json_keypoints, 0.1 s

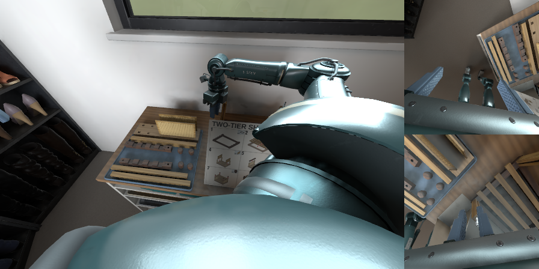R 414 -423 226, -1 0 -100, 15 -99 0, 22. L 526 169 436, 0 0 -100, 0 -100 0, 110. Base. Head -42 47. Camera 88 -53 611, 51 -46 -73, -67 -74 0
{"right": {"points": [415.3, -422.8, 346.0, 411.3, -401.9, 226.1, 417.5, -443.1, 225.9]}, "left": {"points": [526.2, 169.0, 555.7, 526.3, 104.0, 435.6, 526.2, 234.0, 435.7]}, "base": [0.0, 0.0, 0.000], "head": [-0.733, 0.820]}

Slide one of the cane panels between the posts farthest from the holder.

{"right": {"points": [464.3, -387.5, 329.0, 457.7, -368.2, 208.9, 470.6, -407.7, 209.1]}, "left": {"points": [526.4, 169.3, 555.9, 526.4, 104.2, 435.9, 526.3, 234.2, 435.9]}, "base": [0.2, 0.2, 0.000]}
